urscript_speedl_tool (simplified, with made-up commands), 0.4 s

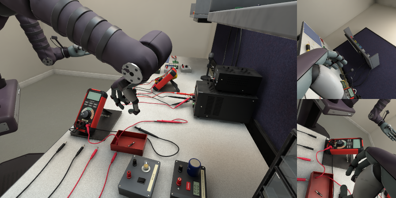R -65 297 456, 7 99 10, -79 0 62, 11, tips 16 22 122, 16 61 122, 7 35 80, -9 32 70, -22 31 63. L -318 176 954, 94 -12 -31, -30 6 -95, 114, tips 15 24 137, 21 -109 141, 4 -109 141, -13 -110 136, -28 -111 118. Camera 1206, 2 47 88, 100 -3 0

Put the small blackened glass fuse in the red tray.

halt
